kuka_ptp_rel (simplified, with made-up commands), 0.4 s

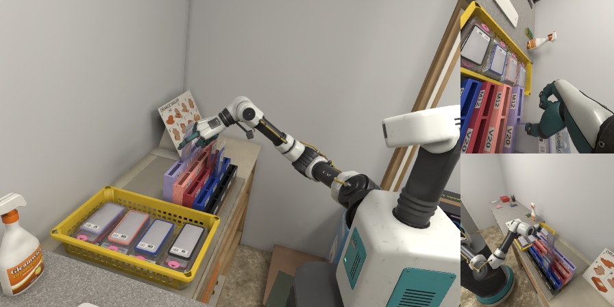R joints 34 71 100 85 -73 -49, 519 -497 1139, 46 -25 -85, 61 79 10, 54, tips 15 11 125, 21 42 64, 4 119 124, -10 38 59, -21 38 54. Torso joints 336. Base. Camera 372 523 1650, 2 -89 -45, -99 -9 13

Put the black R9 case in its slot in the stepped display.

PTP_REL {A1 -3.93, A2 -2.69, A3 4.31, A4 -5.28, A5 -3.21, A6 17.10}
